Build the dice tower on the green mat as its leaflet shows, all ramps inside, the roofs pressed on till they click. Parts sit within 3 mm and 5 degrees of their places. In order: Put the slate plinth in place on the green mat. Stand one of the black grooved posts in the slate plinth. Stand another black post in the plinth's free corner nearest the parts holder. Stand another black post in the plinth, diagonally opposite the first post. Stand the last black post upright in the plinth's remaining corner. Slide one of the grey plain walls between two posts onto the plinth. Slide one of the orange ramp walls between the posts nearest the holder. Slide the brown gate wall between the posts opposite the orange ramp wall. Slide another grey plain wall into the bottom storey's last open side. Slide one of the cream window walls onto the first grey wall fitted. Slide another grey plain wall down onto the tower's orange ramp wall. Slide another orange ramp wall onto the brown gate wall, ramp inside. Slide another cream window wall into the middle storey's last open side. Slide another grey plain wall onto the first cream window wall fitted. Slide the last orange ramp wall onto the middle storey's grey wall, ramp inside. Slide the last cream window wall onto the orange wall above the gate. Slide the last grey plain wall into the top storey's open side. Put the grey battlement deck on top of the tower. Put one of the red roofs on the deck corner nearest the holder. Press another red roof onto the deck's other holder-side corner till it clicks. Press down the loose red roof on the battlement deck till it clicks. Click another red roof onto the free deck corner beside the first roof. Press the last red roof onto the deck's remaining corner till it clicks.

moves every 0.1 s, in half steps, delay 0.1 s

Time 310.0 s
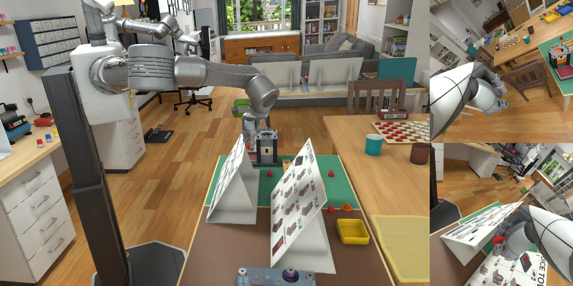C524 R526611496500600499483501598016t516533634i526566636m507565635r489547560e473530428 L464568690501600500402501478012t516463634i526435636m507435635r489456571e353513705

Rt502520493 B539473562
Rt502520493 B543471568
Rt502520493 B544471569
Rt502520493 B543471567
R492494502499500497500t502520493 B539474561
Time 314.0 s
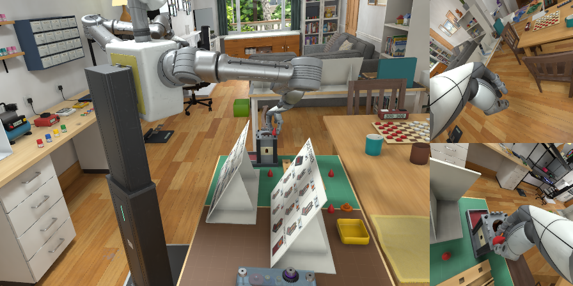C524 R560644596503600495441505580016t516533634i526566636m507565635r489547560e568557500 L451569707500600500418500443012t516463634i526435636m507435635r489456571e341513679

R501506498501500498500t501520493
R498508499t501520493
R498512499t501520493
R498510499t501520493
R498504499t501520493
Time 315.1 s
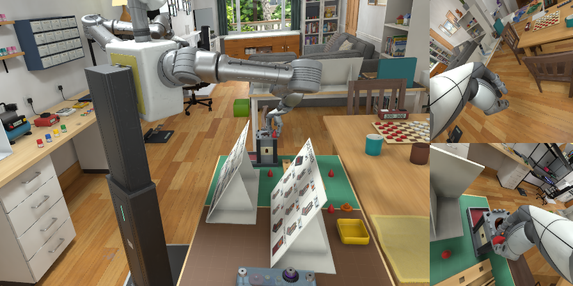C524 R561647596503600495441506580016t516533634i526566636m507565635r489547560e568559501 L451569707500600500418500443012t516463634i526435636m507435635r489456571e341513679

Rt501520493
Rt501520493
Rt501520493
Rt501520493
Rt501522493i498488496m500492497
Rt503535485i497481493m499486494r500499501
R499500497t505544477i496476489m499481490
R499504497t505544477
R498508496t505544477i492478490m498479490
R498512496t505543477m497479489r500500499e502502508
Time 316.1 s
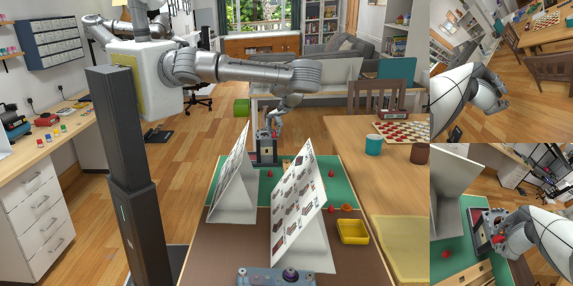C524 R561648596503600496441506580011t516535633i534561634m508565635r489546561e568559501 L451569707500600500418500443012t516463634i526435636m507435635r489456571e341513679

R498516496t506544477i489479490
R498520496t506544477i491477489m502482490
R499526494t506543477i490479491m498480489
Rt506543477
Rt506544477i494477490
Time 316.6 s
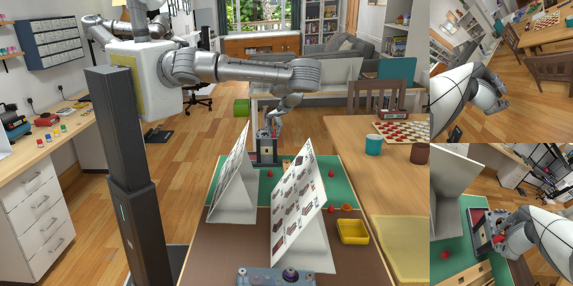C524 R561648596503600496440505580013t516535634i527565635m507563635r489546560e568559501 L450569706500600500418500443012t516463634i526435636m507435635r489456571e341513679

Rt506545476i497475489
Rt506546477
Rt506546477i491478491m494481489
Rt506546477
R497526491t506546477i495476490
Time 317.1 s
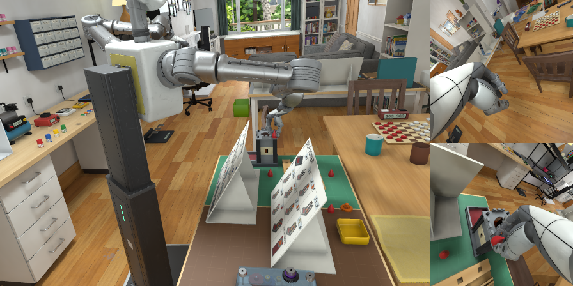C524 R561648597504600497441505580015t516533634i525564635m510563635r489546560e568559501 L450569707500600500418500443012t516463634i526435636m507435635r489456571e341513679

Rt506546476
R498520492t506547476
R500512493t507547476
R499504494498502499500t507547476
R499498494t506544480i500476490m497483490
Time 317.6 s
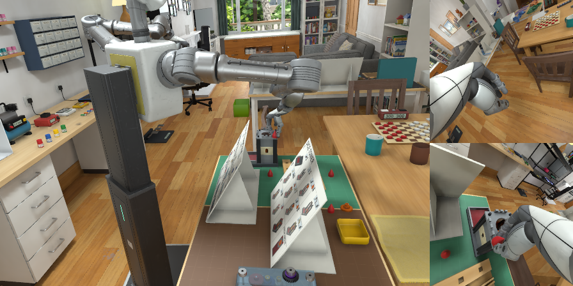C524 R561648596503600496440506580015t516532634i521564635m509562635r489546560e568559501 L451569707500600500418500443012t516463634i526435636m507435635r489456571e341513679

R497498493t502521494i502489496m498492496
Rt500499500i501499500m501500500
Ri500500499m501501500
Rt500499499
Ri499500500m501501500
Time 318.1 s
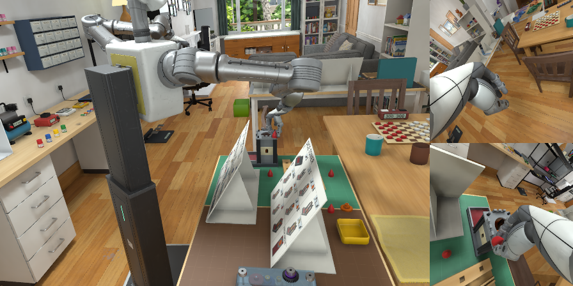C524 R561647596504600495441506580019t515530634i522566635m508563635r489546560e568558501 L451569707500600500418500443012t516463634i526435636m507435635r489456571e341513679

Rt500499500i499501500m501502500
Rt499496500i499505500m501507500r500499502
R499498497t499495500i501508500m500510500r500499506
Rt500498500i501505500r500499507
Rt500501500i501502500m499504501r500499506
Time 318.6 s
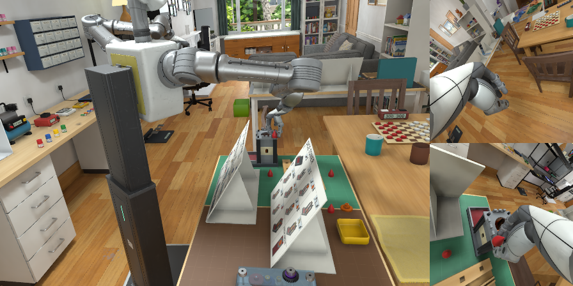C524 R561647596504600495441506580031t514525634i522573636m508572635r489545564e568558501 L451569707500600500418500443012t516463634i526435636m507435635r489456571e341513679

R498480499t500502500i501500500r500499505
R498456499t500501500i502501500m499502500
R507436490t500498500i502503500m499503500r500499502
R520430477i502503500
R545448456m500502500r500500501
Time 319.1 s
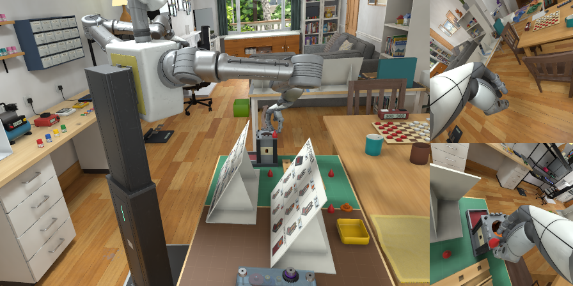C524 R562637595504600495441506580034t514526634i525576636m507576635r489543571e568551497 L451569707500600500418500443012t516463634i526435636m507435635r489456571e341513679

R572478430501500503500e490476460
R588496416
R590500416
R588500416502500501500
R588500416
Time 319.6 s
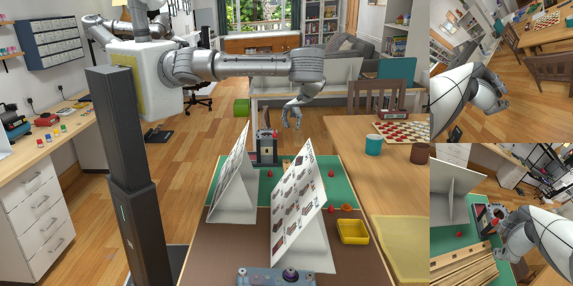C524 R583633575503600497441504580036t514525634i526577636m507577635r489544571e564548485 L451569707500600500418500443012t516463634i526435636m507435635r489456571e341513679

R586500415499502502500e496498488
R584498414499502502500
R574498408
R560502396500500500500
R537514391
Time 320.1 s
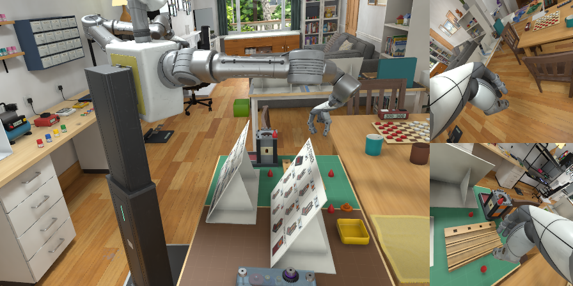C524 R605633552501600498441502581036t514525634i526577636m507577635r489544571e562548479 L451569707500600500418500443012t516463634i526435636m507435635r489456571e341513679

R513534392500500500500e487504472
R491552396
R478564402500502500500
R472570408
R472570408
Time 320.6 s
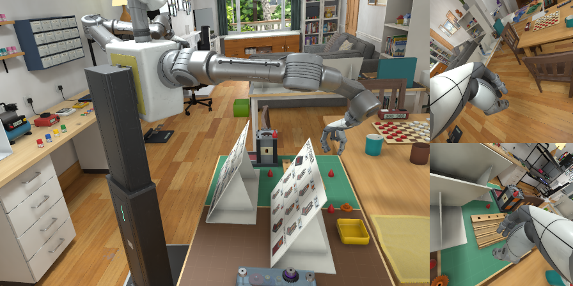C524 R605646523501600499442501581036t514525634i526577636m507577635r489544571e557551469 L451569706500600500418500443012t516463634i526435636m507435635r489456571e341513679

R472572408500500500500
R470572407502500501500
R472570415e490536489
R476570427e494540498
R483560453e498540506
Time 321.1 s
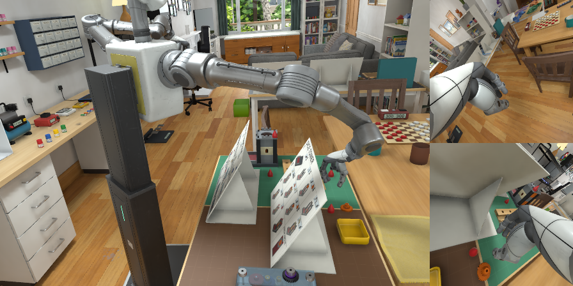C524 R598665499500600500442500581036t514525634i526577636m507577635r489544571e553560464 L451569706500600500418500443012t516463634i526435636m507435635r489456571e341513679

R491546480
R497526498
hold
R497498501
R498496499500500500500
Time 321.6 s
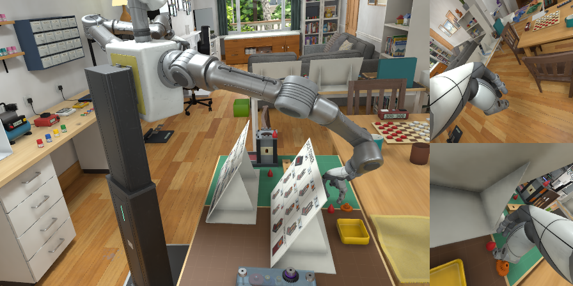C524 R597674495500600500442500582036t514525634i526577636m507577635r489544571e553565466 L451569706500600500418500443012t516463634i526435636m507435635r489456571e341513679

hold
hold
hold
R497498501
R497500501
R496508502
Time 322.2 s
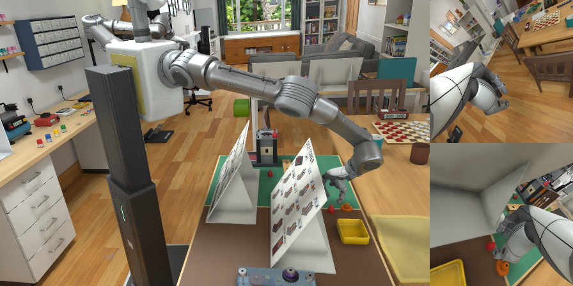C524 R597674495500600500442500582036t514525634i526577636m507577635r489544571e553565466 L451569706500600500418500443012t516463634i526435636m507435635r489456571e341513679

R497516505
R498522506
R500526504
R499532502
R498534499
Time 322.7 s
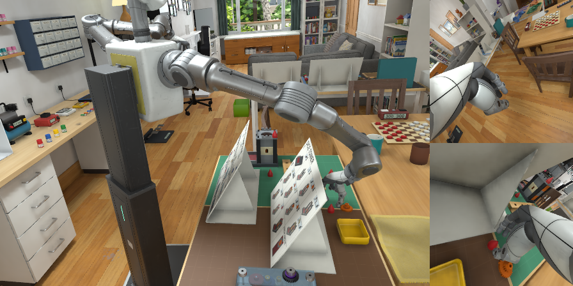C524 R597681496500600500442500582036t514525634i526577636m507577635r489544571e553571469 L451569706500600500418500443012t516463634i526435636m507435635r489456571e341513679

R497532501
R497524501
R498512499
hold
hold
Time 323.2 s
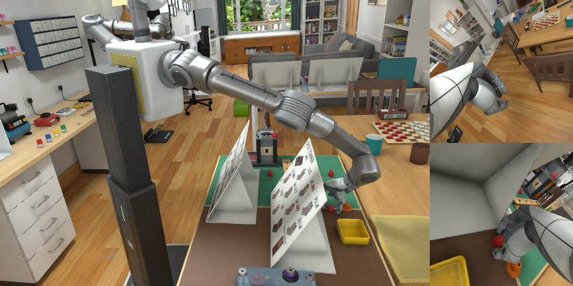C524 R597687496500600500442500581036t514525634i526577636m507577635r489544571e553577472 L451569706500600500418500443012t516463634i526435636m507435635r489456571e341513679

Rt500502500i500497500m500498500
Rt501506500i500494500m500494500
Rt501509500i500491500m500491500
Rt502510500i500490500m500490500
Rt501508500i500494500m500495500
Rt500497500i500499499
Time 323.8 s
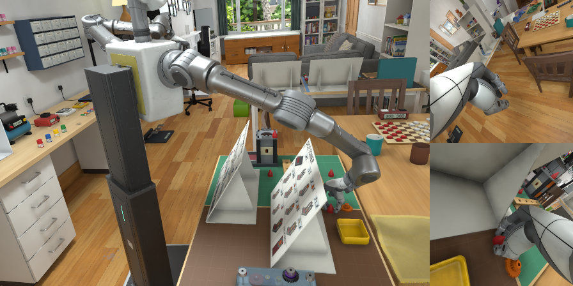C524 R597687496500600500442500582019t516533635i526568636m507568636r489544571e553577472 L451569706500600500418500443012t516463634i526435636m507435635r489456571e341513679

Rt500505498i499495498m500497498r500500499
Rt501514495i498492497m500494497r500500497
Rt502522493i498490497m499492496r500500497
Rt502520494r500500497
R497494501t502519494r500500497
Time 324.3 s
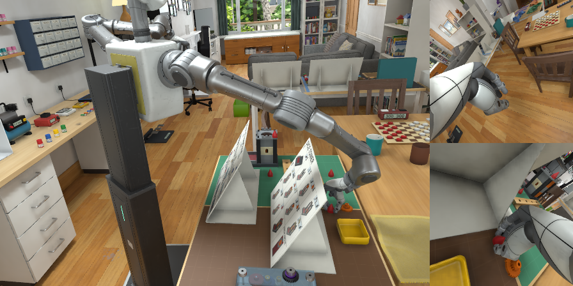C524 R597687496500600500442500581016t516534634i526567635m506566634r489544568e553577472 L451569706500600500418500443012t516463634i526435636m507435635r489456571e341513679

R496484500t501518494i498489497r500500497
R497478498t501518494r500500497
R497484501t501518494r500501497
Rt501518494m500493498r500501497
R497498501t501518494r500501497
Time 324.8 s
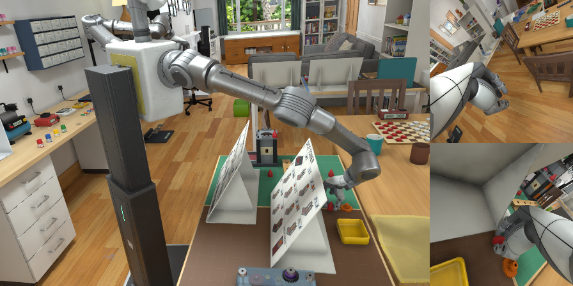C524 R597684496500600500442500582016t516534634i526567636m506566634r489545563e553574470 L451569706500600500418500443012t516463634i526435636m507435635r489456571e341513679

Rt501519494
R498490503t501519494r500501498
R499468513500504500500t501519494r499502499e506470494
R500446533500508500500t501519494
R499426561499514502500t501519494
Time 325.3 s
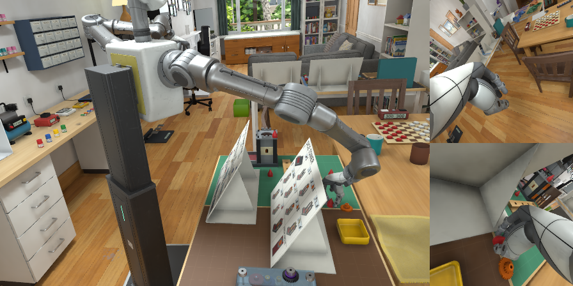C524 R597678500500600500444500583016t516534634i526567636m506566635r489547560e553568468 L451569706500600500418500443012t516463634i526435636m507435635r489456571e341513679

R499414583499520502500t501519494
R500408593500522500500t500519494
R498410594500522500500t500519494
R498410592500520500500t500519494e506438502
R498410592500520500500t500519494e507446507
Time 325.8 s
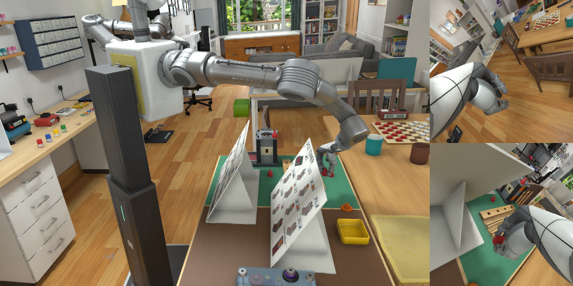C524 R597655524500600498461502592016t516534634i526567636m506566635r488547560e554549466 L451569706500600500418500443012t516463634i526435636m507435635r489456571e341513679

R497412596500522500500t500519494e507452512
R491424602500524500500t500519494
R481450610500528500500t500518494
R470474616498530499500t500518494
R460490620498530499500t500519494
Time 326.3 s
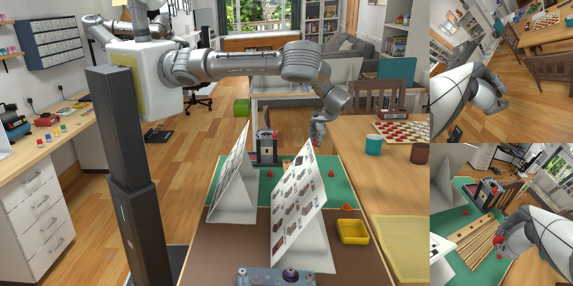C524 R594638553499600496485504599016t516534634i526567636m506566635r488547560e557541471 L451569706500600500418500443012t516463634i526435636m507435635r489456571e341513679

R452496619500530500500t500519494
R443500618501530498500t500519494
R437500616499530497500t499518494
R435498615499530497500t499518494
R439500613501530498500t499518494
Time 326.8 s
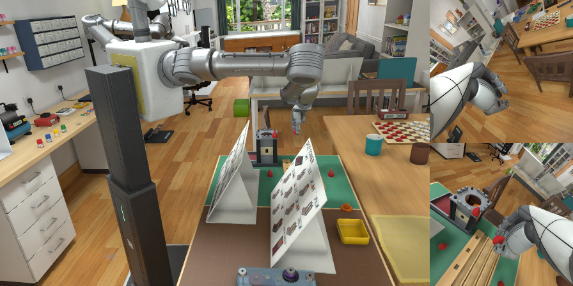C524 R579638585498600494513506599016t516534634i526567636m506566635r488547560e564549484 L451569707500600500418500443012t516463634i526435636m507435635r489456571e341513679

R442502612501530498500t499519493
R444504612499530497500t499519493e517576592
R447510604499528497500t499518494
R456518583499524497500t499518494
R472532546499514497500t499518494
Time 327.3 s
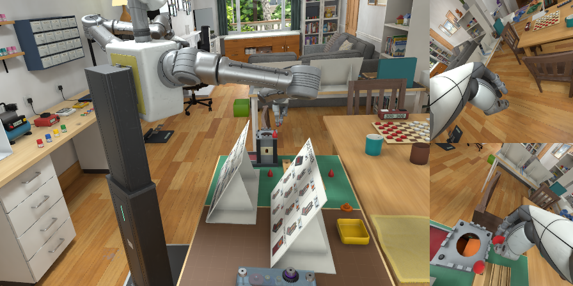C524 R565640613497600493538507592016t516534634i526567636m506566635r488547560e567567506 L451569707500600500418500443012t516463634i526435636m507435635r489456571e341513679

R490534515t499518494
R498522499501502498500t499518494
Rt498518494
Rt498518494
Rt498518494
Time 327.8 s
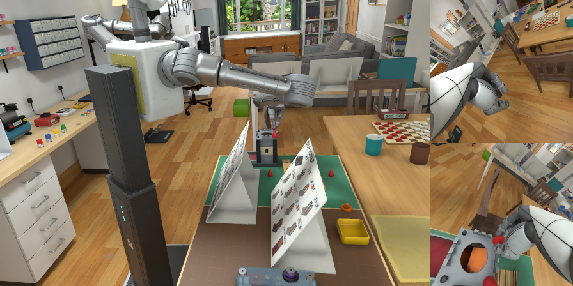C524 R564644615498600494540507591016t516534634i526567636m506566635r488547560e566573509 L451569706500600500418500443012t516463634i526435636m507435635r489456571e341513679

Rt498518494
R499500497498500499500t498518494
R499500497t498518494
R501500498498500499500t498518494
Rt498518494
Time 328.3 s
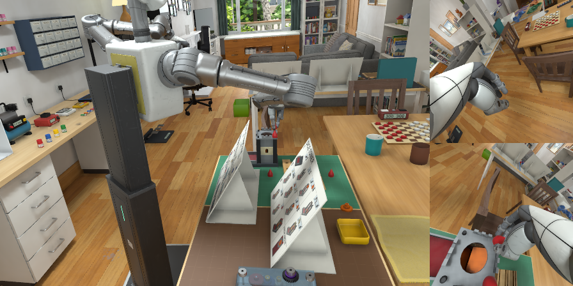C524 R564645615498600493540507591016t516534634i526567636m506566635r488547560e566573509 L451569707500600500418500443012t516463634i526435636m507435635r489456571e341513679

R499502497498500499500t498518494
R499506497t498518494
R500512500499500497500t498518494
R499512497t497518494
R499506497t497518494
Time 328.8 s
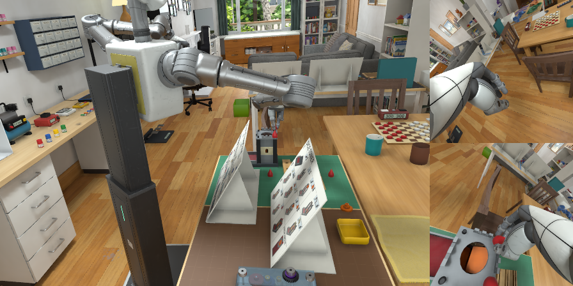C524 R564647615500600491540508591016t516534634i526567636m506566635r488547560e566574510 L451569707500600500418500443012t516463634i526435636m507435635r489456571e341513679

Rt497518494
Rt497518494
Rt497518494
Rt498525491i498486495m500490496
Rt501539482i497478491m500483492r500499501
R499500497t502542478i496476489m499482490
R499504497t502543478i495476490m499480490
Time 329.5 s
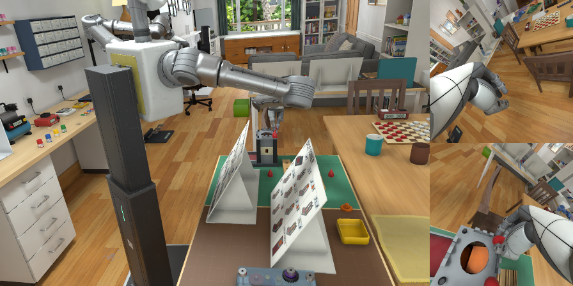C524 R564647615500600492540508591014t516535634i528565635m507565635r488546561e566574510 L451569707500600500418500443012t516463634i526435636m507435635r489456571e341513679

R499510497t502543478i493476490r500501499
R499514497t502542478
R498518496t502543478i493474489m497482491
R498524496499500502500t503544477i500473488
R498526496t506544477i500474489m496480490
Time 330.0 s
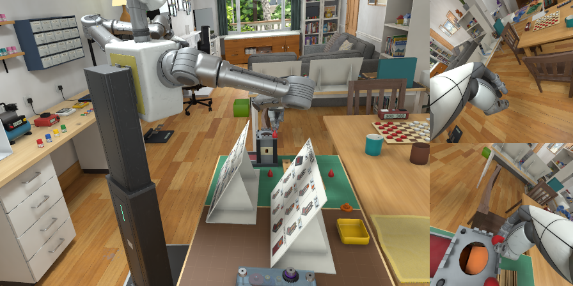C524 R564648616500600492540507591014t516535634i524567636m509564634r488547560e566575510 L450569706500600500418500443012t516463634i526435636m507435635r489456571e341513679

Rt506544477m496481490
Rt506544477i488479491
R494524494t506544477i488481491
Rt506544477i490478490
Rt506544477i494475489
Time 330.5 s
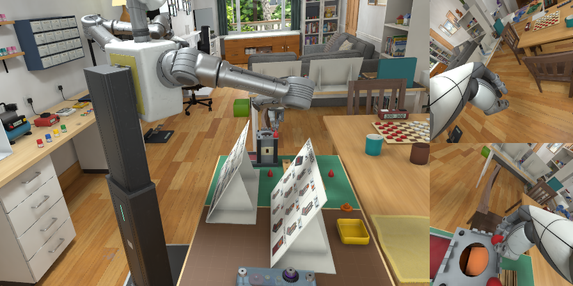C524 R565648616500600492541507591014t516535634i528566636m510564634r488547560e566575511 L450569707500600500418500443012t516463634i526435636m507435635r489456571e341513679

Rt506544477
R495518492t506544477
R495510492t506544477
R496506495t506544477
R495500497t506543477
Rt506543477
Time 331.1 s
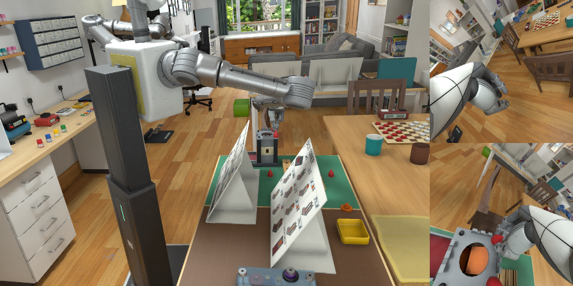C524 R565648616500600491541508591014t516535634i528566636m510564635r488547560e566575510 L451569707500600500418500443012t516463634i526435636m507435635r489456571e341513679

Rt506543477m495480489
Rt506543477
Rt506543477
Rt505542478i493472488m499487493
Rt504536481i492466485
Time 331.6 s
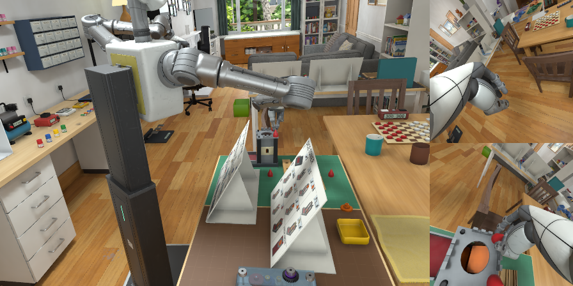C524 R564648615500600492540508591003t517540632i529571637m506548627r488547560e566575510 L451569707500600500418500443012t516463634i526435636m507435635r489456571e341513679

Rt504536481
Rt504536481
Rt503535481i496465485
Rt503534482m500499500
R499502497t502529486i496472489m500502501
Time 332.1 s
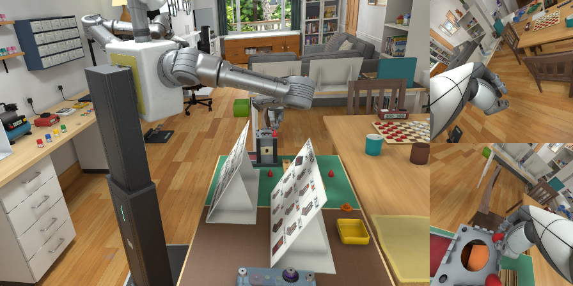C524 R564648615499600492540508591003t517540632i526572637m506548627r488547560e566575510 L451569707500600500418500443012t516463634i526435636m507435635r489456571e341513679

R499500497t501524489i496475491m500504502
R499498497t500520492i497477492m500505503
R499496497t499517494i498478493m500506504
R499494497t498508497i497483495m501507504r500500499
Rt497507498i496484496
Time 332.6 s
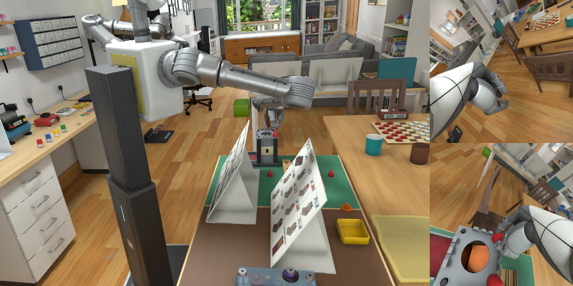C524 R564647615499600491540508591006t517539633i528572637m506551629r488547560e566575510 L451569707500600500418500443012t516463634i526435636m507435635r489456571e341513679

Rt498509497i495481494m501504502
Rt498511496i495479493
Rt498511496r500500501
R498498499t498511497i496481494
R498502499t498511496m500504502
Rt499507498i498489497m500502501
R499502497t500501499i499498499m500501500
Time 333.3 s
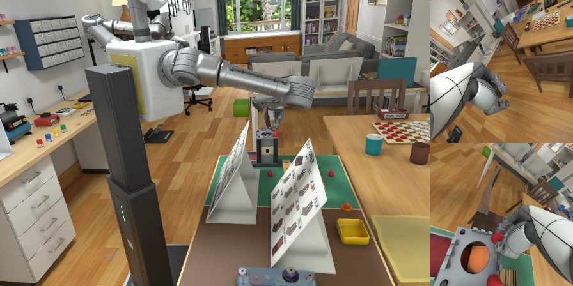C524 R564647615500600491540508591007t517539633i528571637m506551629r488547560e566575510 L451569707500600500418500443012t516463634i526435636m507435635r489456571e341513679

Rt500499500i500501500r500500499
hold
Rt500499500i499500500m500502501
Rt500498500i499500500
Rt499495500i499503499m500506501
Rt498489501i499505498m501519504r500498505
Rt498486501i498504498m502525506r501497508
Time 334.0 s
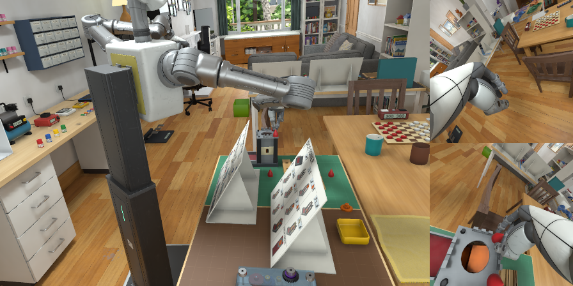C524 R564648615499600491540508591014t516534633i527576637m506554628r488547559e566575510 L451569707500600500418500443012t516463634i526435636m507435635r489456571e341513679

Rt498488501i498500498m502525506r501498508
Rt499497501i499498500m501516504r500499506
Rt500503500i500497500m500500501r500499504
Rm499494500
Rm499493499
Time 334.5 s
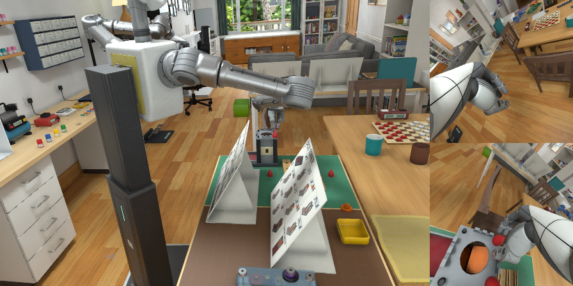C524 R564648615499600491540508591037t514525634i525576635m507580636r489543570e566575510 L451569707500600500418500443012t516463634i526435636m507435635r489456571e341513679

Rr500500501
hold
hold
hold
R499488497
R499466497e508474503
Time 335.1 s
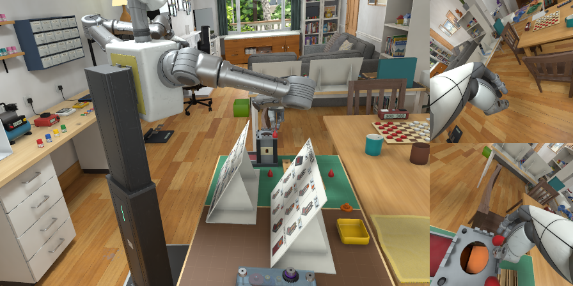C524 R564647615499600491540508591033t515526634i525575635m507575635r489543571e566574510 L451569707500600500418500443012t516463634i526435636m507435635r489456571e341513679

R498446492502492501500e512456493
R496442481503474502500e511442479
R494450470503458502500
R493464460504448505500
R492478457504442505500
